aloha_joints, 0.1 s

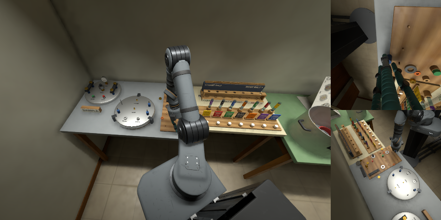R joints 34 -21 45 132 -29 27 -101, 360 -172 51, -34 -8 -94, 91 21 -35, 35. Torso joints 824. Base. Head -28 51. Camera 7 133 832, 55 -30 -78, -47 -88 0
[0.592, -0.366, 0.787, 2.299, -0.509, 0.467, -1.755, 0.27, 0.824, 0.000, 0.000, 0.000, -0.490, 0.893]

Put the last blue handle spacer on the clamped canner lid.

[0.598, -0.373, 0.800, 2.302, -0.519, 0.447, -1.731, 0.27, 0.824, 0.000, 0.000, 0.000, -0.489, 0.892]
